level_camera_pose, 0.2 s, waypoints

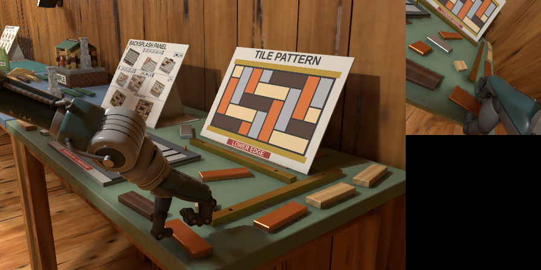R -36 366 635, 3 100 1, 85 -3 53, 28, tips 17 17 107, 16 77 107, 6 44 74, -10 40 66, -22 39 59. Base. Camera 1232, 0 29 96, 100 2 0
R491592409503600501585497553028t500500500i500500500m500500500r500500500l500500500 B500500500

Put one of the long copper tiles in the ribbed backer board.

R491594409503600501585497553028t500501500
